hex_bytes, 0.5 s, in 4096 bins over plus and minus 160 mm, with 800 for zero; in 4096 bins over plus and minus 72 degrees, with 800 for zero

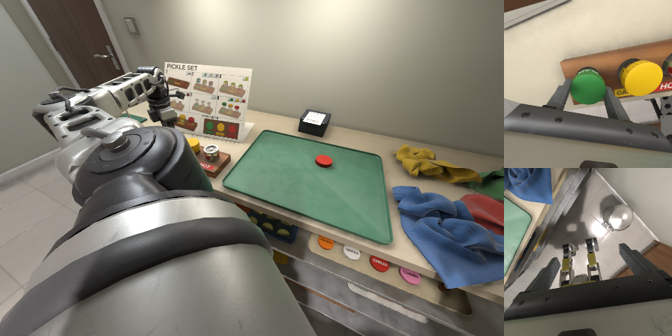R 367 124 -69, 0 100 0, 46 0 -89, 110. L -311 362 592, 0 100 0, 66 0 -75, 58. Base. Head 63 42. Camera 439, 0 66 75, 100 0 0

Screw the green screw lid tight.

8008008008008008000007FB7F7868803801B59A2E800800800800800
